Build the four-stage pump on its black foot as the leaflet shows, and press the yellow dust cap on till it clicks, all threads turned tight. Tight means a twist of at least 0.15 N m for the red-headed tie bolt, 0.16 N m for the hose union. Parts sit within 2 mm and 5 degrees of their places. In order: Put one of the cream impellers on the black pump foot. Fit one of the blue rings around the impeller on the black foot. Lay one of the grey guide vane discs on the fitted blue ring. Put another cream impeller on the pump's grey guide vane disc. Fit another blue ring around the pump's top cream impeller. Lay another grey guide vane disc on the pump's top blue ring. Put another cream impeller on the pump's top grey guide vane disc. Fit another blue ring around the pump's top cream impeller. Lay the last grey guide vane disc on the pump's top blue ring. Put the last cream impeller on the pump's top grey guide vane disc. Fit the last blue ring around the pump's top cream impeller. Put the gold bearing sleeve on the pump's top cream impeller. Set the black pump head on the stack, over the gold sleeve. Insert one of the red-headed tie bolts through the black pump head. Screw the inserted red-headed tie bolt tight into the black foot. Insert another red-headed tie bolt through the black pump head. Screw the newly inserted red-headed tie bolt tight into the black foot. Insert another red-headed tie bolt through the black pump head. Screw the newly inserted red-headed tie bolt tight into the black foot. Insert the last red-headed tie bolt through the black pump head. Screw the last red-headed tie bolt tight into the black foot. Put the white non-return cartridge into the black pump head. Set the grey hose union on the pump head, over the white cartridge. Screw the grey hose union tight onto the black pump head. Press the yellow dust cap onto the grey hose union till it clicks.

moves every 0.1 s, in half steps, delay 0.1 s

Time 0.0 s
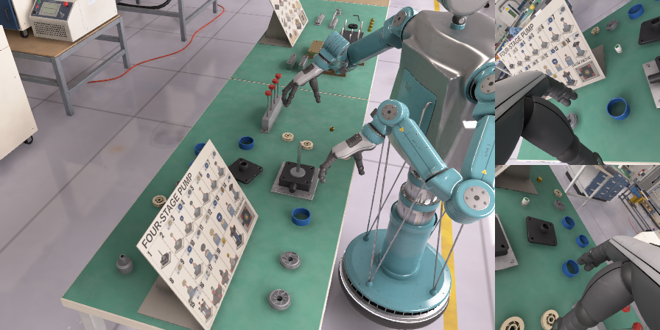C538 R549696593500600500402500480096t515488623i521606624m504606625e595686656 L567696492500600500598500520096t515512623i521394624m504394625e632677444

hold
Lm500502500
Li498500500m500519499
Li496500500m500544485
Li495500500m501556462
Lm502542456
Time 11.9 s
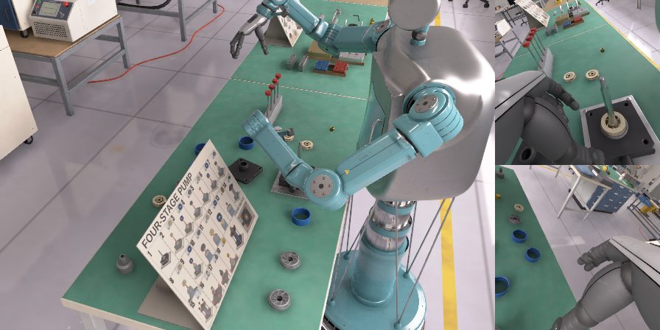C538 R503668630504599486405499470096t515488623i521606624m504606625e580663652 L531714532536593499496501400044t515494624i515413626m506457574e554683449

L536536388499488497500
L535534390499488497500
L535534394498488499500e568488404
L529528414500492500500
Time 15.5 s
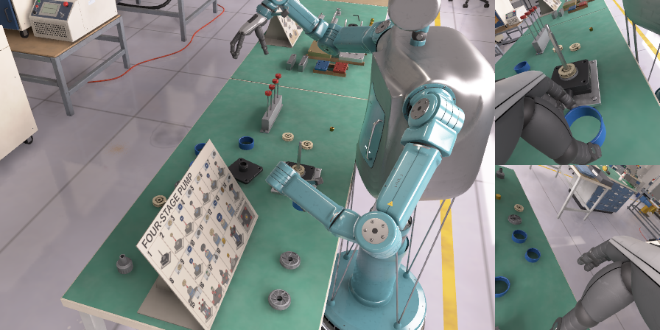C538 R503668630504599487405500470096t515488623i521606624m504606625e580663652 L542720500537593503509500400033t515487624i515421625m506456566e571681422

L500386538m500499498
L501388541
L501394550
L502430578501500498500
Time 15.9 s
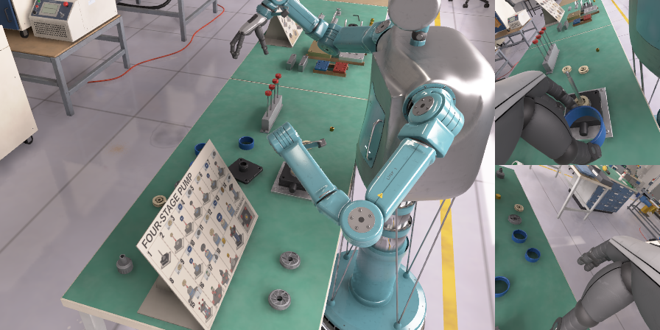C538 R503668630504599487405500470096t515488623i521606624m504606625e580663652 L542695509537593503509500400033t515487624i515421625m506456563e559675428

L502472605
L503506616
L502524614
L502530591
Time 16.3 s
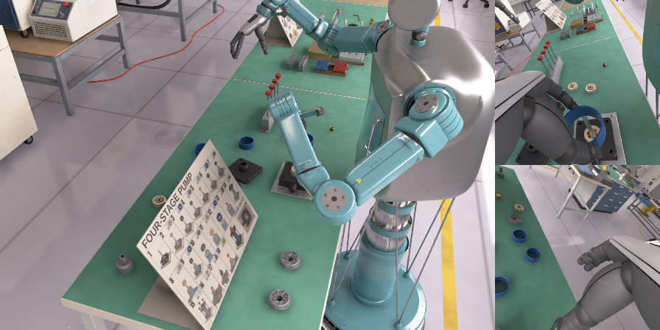C538 R503668630504599487405500470096t515488623i521606624m504606625e580663652 L543690531538593503509499400033t515487624i515421625m506455563e549676448

L501526564
L500516534
hold
hold
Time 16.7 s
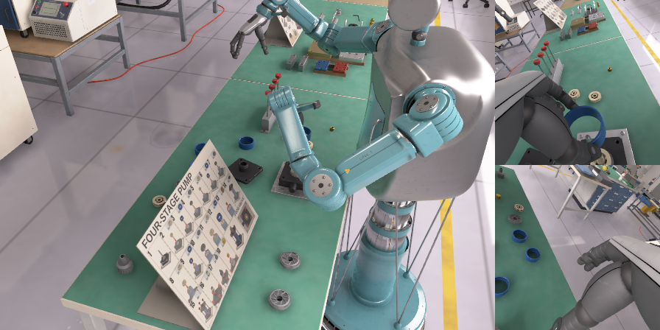C538 R503668630504599487405500470096t515488623i521606624m504606625e580663652 L543694542537593503509500400033t515487624i515421625m506455563e548678455

hold
L498508499
L498516499
L498524499
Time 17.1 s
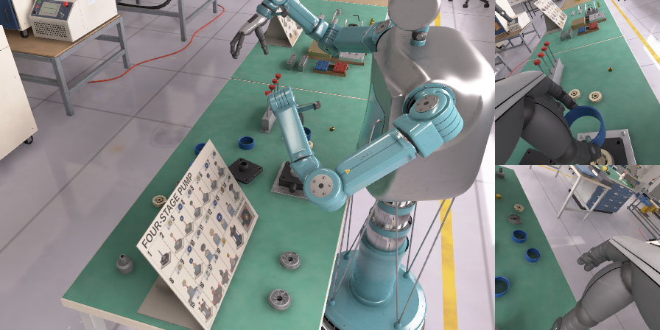C538 R503668630504599487405500470096t515488623i521606624m504606625e580663652 L543696542537593503509500400033t515487624i515421625m506455563e549679454

L500534500
L500552500499500502500
L500566500
L500572500
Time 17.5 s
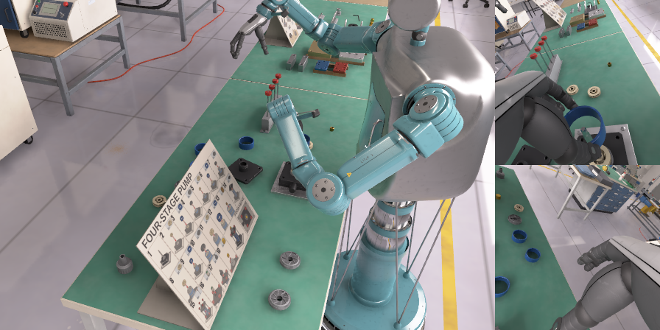C538 R503668630504599487405500470096t515488623i521606624m504606625e580663652 L543705542537593503509500400033t515487624i515421625m506455563e552683454

L501574498
L499574497
L498570499
L500558500
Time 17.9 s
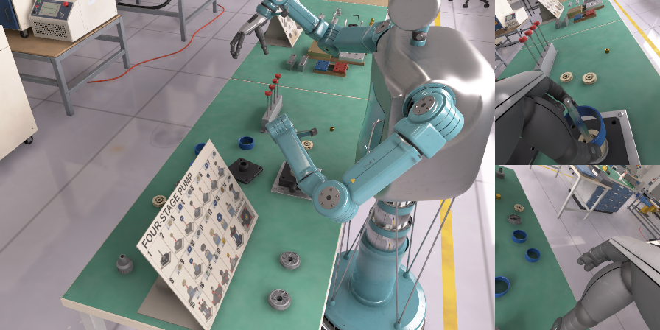C538 R503668630504599487405500470096t515488623i521606624m504606625e580663652 L543721542537593503509500400033t515487624i515421625m506455563e557688453

L502542501
L500522500
hold
L500500500
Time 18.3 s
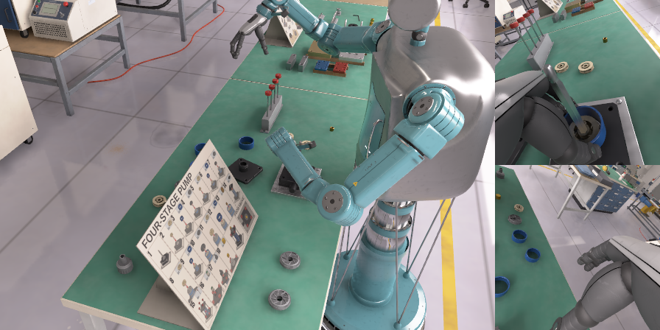C538 R503668630504599487405500470096t515488623i521606624m504606625e580663652 L543728542537593503509500400033t515487624i515421625m506455563e559690454

hold
L500500500
L500504500
L500506500
L500508500
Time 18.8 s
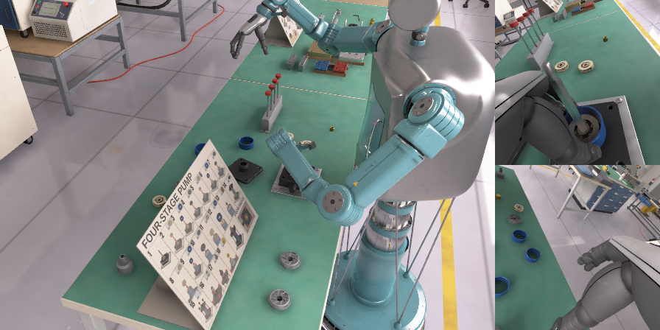C538 R503668630504599487405500470096t515488623i521606624m504606625e580663652 L543729542537593503509500400033t515487624i515421625m506455563e559690454

L499508502
hold
hold
hold
Lt500491499i501508499
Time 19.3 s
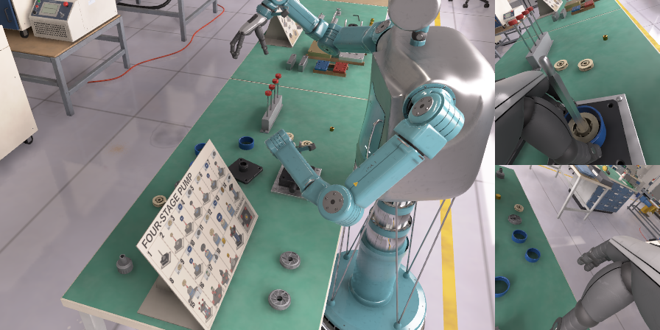C538 R503668630504599487405500470096t515488623i521606624m504606625e580663652 L543730542537593503509500400033t515487624i515421625m506455563e559690454

L500500500t501500500i500501500
Lt500501500i500499500
Lt500501500i500499500
Lt500502500i500498500
Lt500502500i500497500
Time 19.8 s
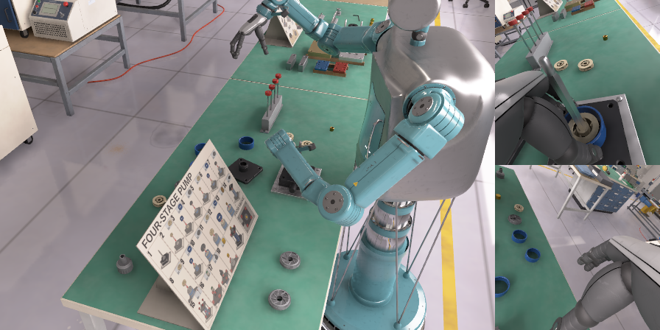C538 R503668630504599487405500470096t515488623i521606624m504606625e580663652 L543730542537593503509500400038t515490624i515419625m506455563e559691454

L500498500t500506500i500493500m500501504
L498494499t500504500m500500506
L489480499m500500506
L479466498m500500506
L459444497m500501505
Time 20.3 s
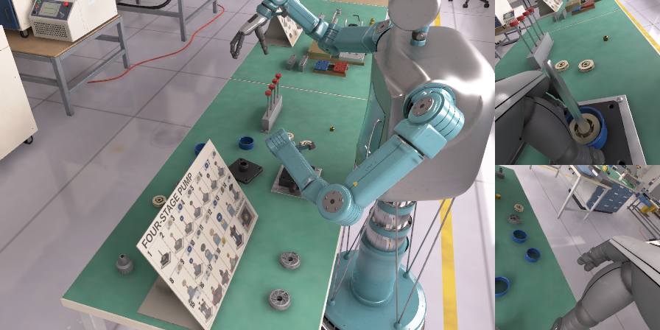C538 R503668630504599487405500470096t515488623i521606624m504606625e580663652 L541727542537593503509500400045t515494625i515413625m506456569e558689454

L442426490
L438426468500496500500m500500502e467454485
L446440438500490500500
L466466406501482498500
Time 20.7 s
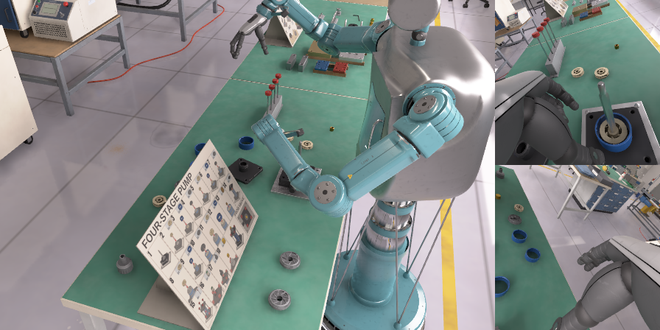C538 R503668630504599487405500470096t515488623i521606624m504606625e580663652 L530713537536593504512500401045t515494624i515412625m506457573e551680451

L487490381501478498500
L496500369500476500500
L496500369498476499500
L495502371498476499500
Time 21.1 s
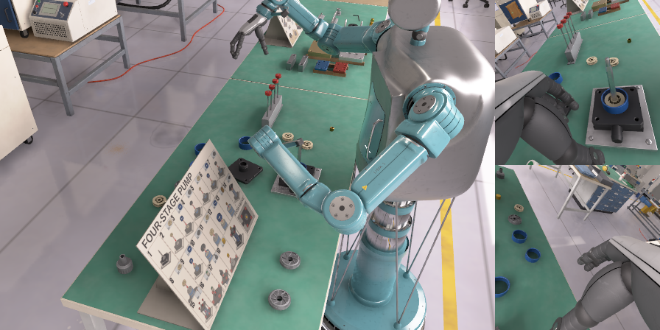C538 R503668630504599486405499470096t515488623i521606624m504606625e580663652 L526710512535593511528500404045t515494624i515412625m506456574e563678428

L493502370500476500500
L494500368501476498500
L496500369501476498500
L496502369498476499500
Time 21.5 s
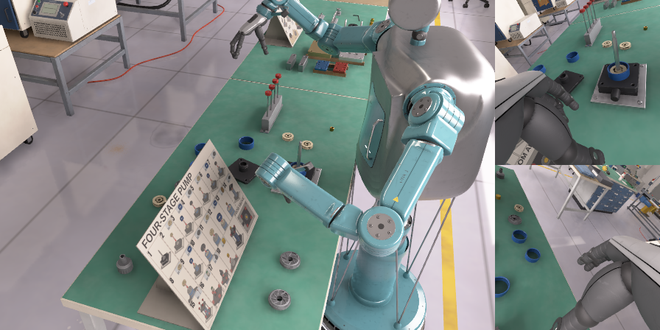C538 R503668630504599486405499470096t515488623i521606624m504606625e580663652 L525710484533593517545501411045t515494624i515412625m506456574e578671411

L496502369498476499500e561444444
L495500371500476500500e553442453
L493500370500476500500e548446464
L495506371500476500500
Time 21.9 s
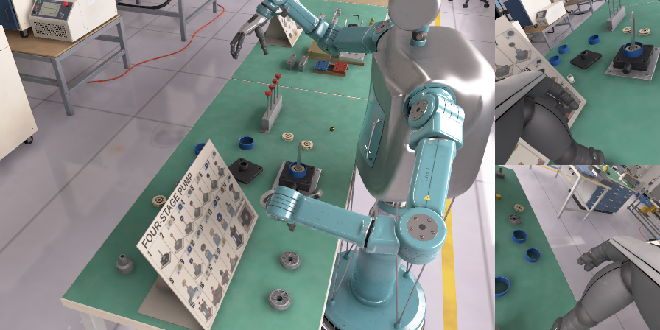C538 R503668630504599486405499470096t515488623i521606624m504606625e580663652 L523710456529593523561501421045t515494624i515412625m506456574e590659400

L496516374498476499500
L496542385498474499500
L497568402500474500500
L497572427500480500500
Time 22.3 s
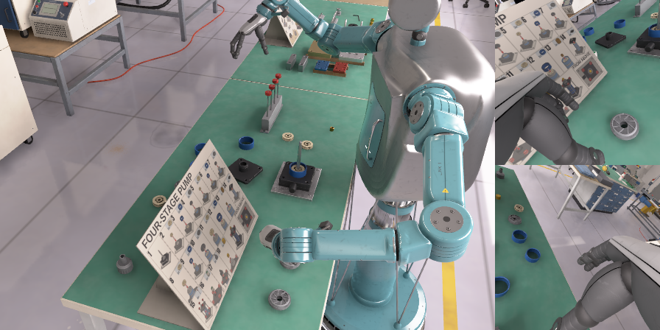C538 R503668630504599486405499470096t515488623i521606624m504606625e580663652 L522716430524593528575501434045t515494624i515412625m506456574e595656398

L499558454498486499500
L499532479
hold
L500500500
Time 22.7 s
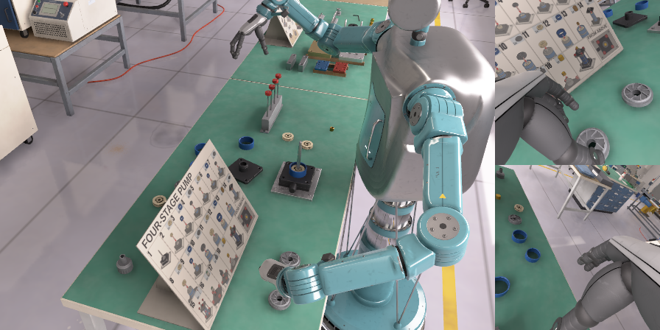C538 R503668630504599487405500470096t515488623i521606624m504606625e580663652 L522726421522593530580500440045t515494624i515412625m506456574e595660399

L500500500
L500506500
L499536502
L499566502
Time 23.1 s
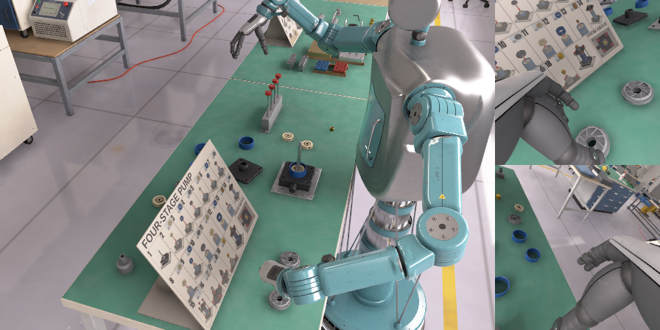C538 R503668630504599487405499470096t515488623i521606624m504606625e580663652 L522729421522593530580500440045t515494624i515412625m506456574e595662400

L499570502
L499554502
L500530500
L500510500
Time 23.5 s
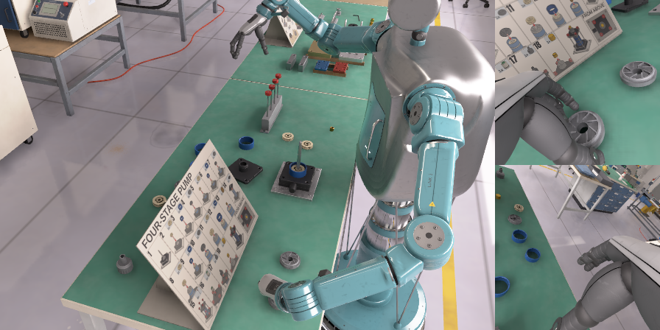C538 R503668630504599487405500470096t515488623i521606624m504606625e580663652 L522741422522593530580500440045t515494624i515412625m506456574e592669404

hold
hold
Lt500496500i500505500
hold
L498500499t500496500
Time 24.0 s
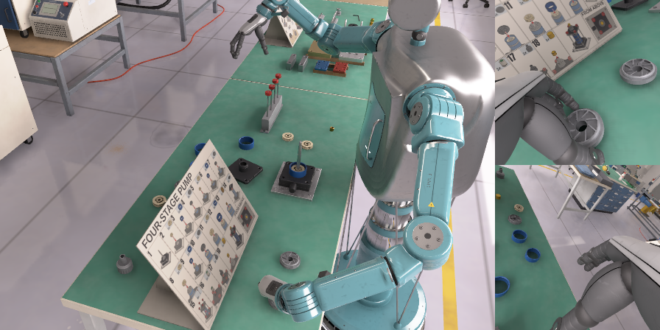C538 R503668630504599487405500470096t515488623i521606624m504606625e580663652 L522741422522593530580500440040t515492624i515416625m506456574e592669404

Lt500496500i500505500
Li500505500
Lt500497500i500505500
Li501503500
Lt501492499i501508499m500500498
Lt501486498i502514498m500500497
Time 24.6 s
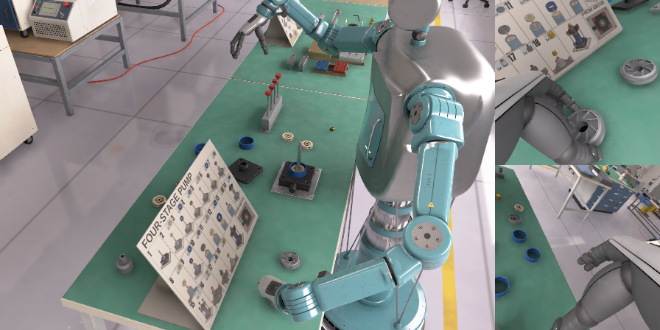C538 R503668630504599487405500470096t515488623i521606624m504606625e580663652 L522741422522593530580500440036t515489625i515420626m506456574e592670404

Lt501484498i501515498m500500497
L500498500t501483498i502517498m500500497
L500494500t501483498m500500497
L500482500m500500497
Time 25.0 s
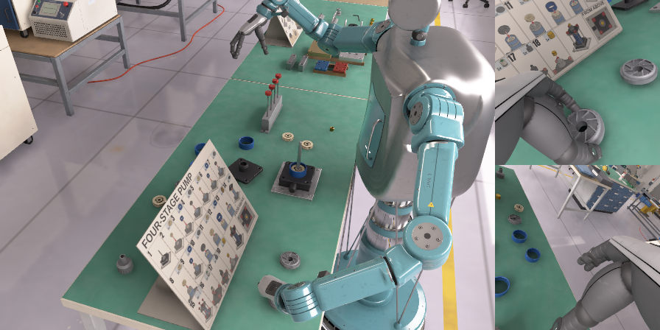C538 R503668630504599487405500470096t515488623i521606624m504606625e580663652 L522740422522593530580500440034t515488624i516421625m506456569e592669404

L502466501m500500497e506474485
L499440506e511456479
L498414512500502500500m500500497e513444475
L497394523502506501500e510438476
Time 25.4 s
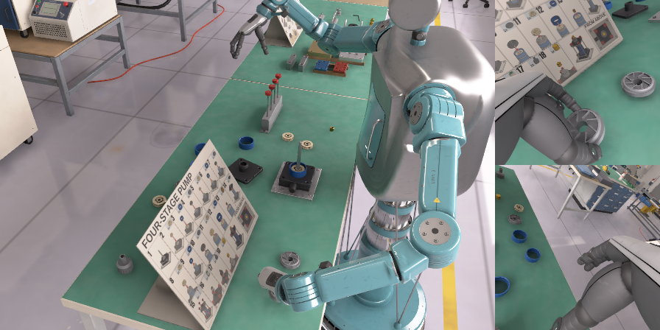C538 R503667630504599487405500470096t515488623i521606624m504606625e580663652 L521728423522593529580500440034t515488624i516421626m506456566e594661400

L496382534502510501500
L493378544501510498500m500499498
L492382554501510498500
L490398571502512501500
